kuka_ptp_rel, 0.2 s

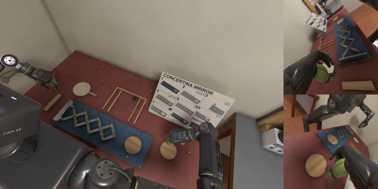R joints 55 83 -66 89 124 -92 -109, 322 -425 88, -2 4 -100, -37 93 4, 15, tips 15 26 124, 15 68 126, 6 44 74, -10 40 66, -21 39 59. L joints 87 104 -89 121 121 -66 -59, 294 358 160, 1 0 -100, -35 94 -1, 22, tips 15 -29 124, 24 -65 125, 6 -66 125, -10 -40 66, -22 -39 60. Torso joints 453. Base. Camera 77 -300 838, 52 18 -84, 41 -91 6

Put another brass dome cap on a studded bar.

R: PTP_REL {A1 -0.63, A2 0.14, A3 0.79, A4 -9.45, A5 0.95, A6 -1.59, A7 -2.81}
R: GRIP(14.8)
L: GRIP(21.6)
